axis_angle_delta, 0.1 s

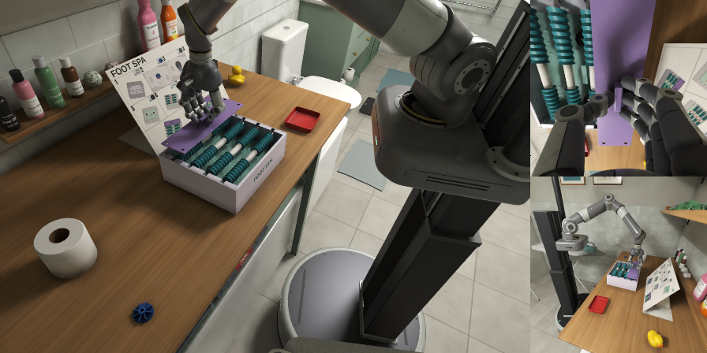R 624 -118 168, 2 -1 -100, 95 -32 2, 8, tips 0 -17 176, 30 12 178, 0 14 178, -30 13 178. Base. Camera 317 683 731, 10 -71 -69, -98 -19 6

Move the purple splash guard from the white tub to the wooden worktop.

position: -1.3 -4.8 1.9; rotation: 0.65 0.75 -0.15 0.2; gripper: 0.0; thumb: 0.0 1.7 -0.7; index: 0.0 -0.8 -0.3; middle: 0.0 -1.0 -0.4; ring: 0.0 -0.8 -0.4
base: 0.0 0.0 0.0
